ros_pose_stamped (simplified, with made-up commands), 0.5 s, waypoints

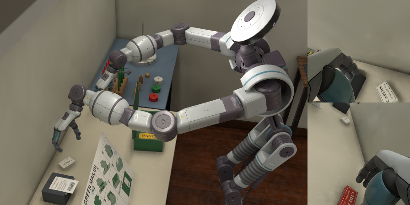R 843 -270 893, 11 -7 -99, 69 73 2, 58, tips 21 19 153, 30 97 154, 6 97 155. L 979 183 955, -14 17 -97, -72 -70 -2, 97, tips 21 1 153, 30 -116 154, 6 -117 154. Base. Camera 655 1572 2243, -5 -80 -60, -100 4 3
right_pose: {position: {x: 0.8430, y: -0.2704, z: 0.8928}, orientation: {x: 0.370, y: 0.927, z: -0.012, w: 0.064}}
right_gripper: {position: 0.0576}
right_thumb: {thumb_x: 0.0211, thumb_y: 0.0187, thumb_z: 0.1529}
right_index: {index_x: 0.0300, index_y: 0.0968, index_z: 0.1543}
right_middle: {middle_x: 0.0059, middle_y: 0.0966, middle_z: 0.1550}
left_pose: {position: {x: 0.9789, y: 0.1828, z: 0.9547}, orientation: {x: -0.916, y: 0.385, z: 0.100, w: 0.051}}
left_gripper: {position: 0.0968}
left_thumb: {thumb_x: 0.0210, thumb_y: 0.0008, thumb_z: 0.1531}
left_index: {index_x: 0.0302, index_y: -0.1160, index_z: 0.1544}
left_middle: {middle_x: 0.0058, middle_y: -0.1169, middle_z: 0.1541}
base: {forward: 0.0000, left: 0.0000, turn_left: 0.000}

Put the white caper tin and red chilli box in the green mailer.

right_pose: {position: {x: 0.8534, y: -0.2676, z: 0.8879}, orientation: {x: 0.366, y: 0.928, z: -0.013, w: 0.073}}
right_gripper: {position: 0.0580}
right_thumb: {thumb_x: 0.0218, thumb_y: 0.0189, thumb_z: 0.1526}
left_pose: {position: {x: 0.9831, y: 0.1838, z: 0.9407}, orientation: {x: -0.915, y: 0.388, z: 0.096, w: 0.053}}
left_thumb: {thumb_x: 0.0211, thumb_y: 0.0007, thumb_z: 0.1531}
left_index: {index_x: 0.0302, index_y: -0.1162, index_z: 0.1543}
left_middle: {middle_x: 0.0058, middle_y: -0.1170, middle_z: 0.1541}
base: {forward: -0.0002, left: 0.0000, turn_left: 0.000}
